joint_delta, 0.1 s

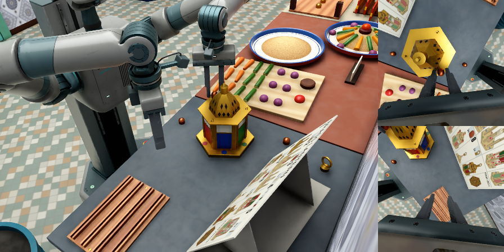R joints 138 31 -120 85 -51 93 -11, 603 -219 240, 0 0 -100, 82 -58 0, 42. L joints 120 29 -97 105 -62 91 23, 529 103 152, 0 0 -100, -79 -62 1, 29. Torso joints 487. Base. Camera 1076 -572 794, -53 52 -67, 75 66 -8

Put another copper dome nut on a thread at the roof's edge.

R500500500499500501500500 L504500497499503499495508 B500500500
